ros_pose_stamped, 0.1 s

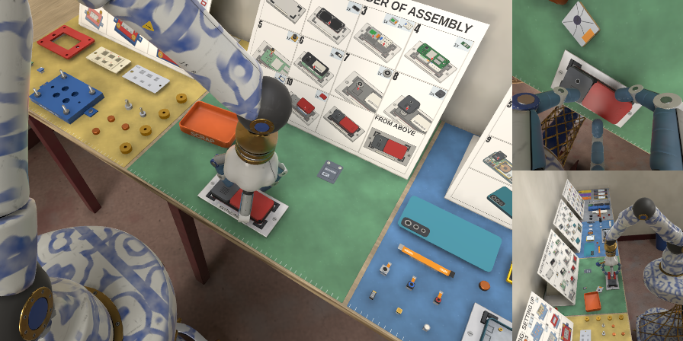R 420 3 38, -1 16 -99, 11 -98 -16, 55, tips 0 -36 138, 31 18 137, -31 18 137. Base. Camera 141 -272 647, 44 39 -81, 65 -76 -1
pose: {position: {x: 0.4199, y: 0.0030, z: 0.0376}, orientation: {x: -0.995, y: -0.053, z: 0.002, w: 0.080}}
gripper: {position: 0.0551}
thumb: {thumb_x: 0.0000, thumb_y: -0.0355, thumb_z: 0.1376}
index: {index_x: 0.0310, index_y: 0.0178, index_z: 0.1372}
middle: {middle_x: -0.0308, middle_y: 0.0176, middle_z: 0.1369}
base: {forward: 0.0000, left: 0.0000, turn_left: 0.000}

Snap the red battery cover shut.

pose: {position: {x: 0.4201, y: -0.0024, z: 0.0368}, orientation: {x: -0.997, y: -0.054, z: 0.004, w: 0.051}}
gripper: {position: 0.0337}
thumb: {thumb_x: 0.0000, thumb_y: -0.0240, thumb_z: 0.1329}
index: {index_x: 0.0208, index_y: 0.0117, index_z: 0.1331}
middle: {middle_x: -0.0205, middle_y: 0.0115, middle_z: 0.1327}
base: {forward: 0.0002, left: -0.0001, turn_left: 0.000}
